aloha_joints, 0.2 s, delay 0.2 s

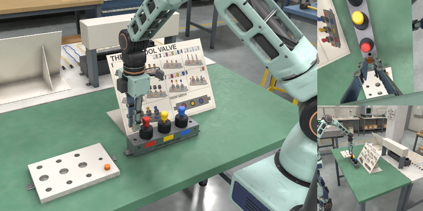R joints -40 42 -26 97 25 47 90, 520 187 118, 0 1 -100, -100 -3 0, 17. Torso joints 444. Base. Camera -267 583 695, 74 -46 -50, -52 -86 2
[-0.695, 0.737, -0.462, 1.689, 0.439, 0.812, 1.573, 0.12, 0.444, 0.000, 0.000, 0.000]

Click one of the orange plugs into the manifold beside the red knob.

[-0.704, 0.766, -0.479, 1.695, 0.472, 0.793, 1.574, 0.00, 0.444, 0.000, 0.000, 0.000]
